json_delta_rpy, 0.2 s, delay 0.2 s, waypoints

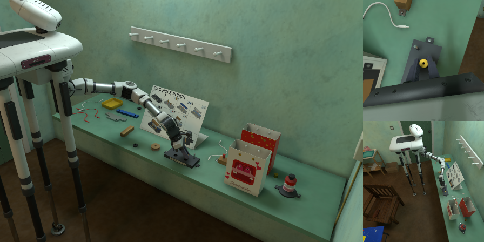R 506 -644 811, 25 -43 -87, -88 -48 -1, 21. Base. Camera -711 -1349 1834, 74 46 -50, 55 -84 4

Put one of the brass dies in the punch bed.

{"arm": {"position": {"x": -1.7, "y": 1.1, "z": -0.4}, "rotation": {"roll": -0.1, "pitch": 0.1, "yaw": 0.3}, "grip": 0.00}, "base": {"forward": -0.5, "left": 0.3, "turn_left": 0.0}}
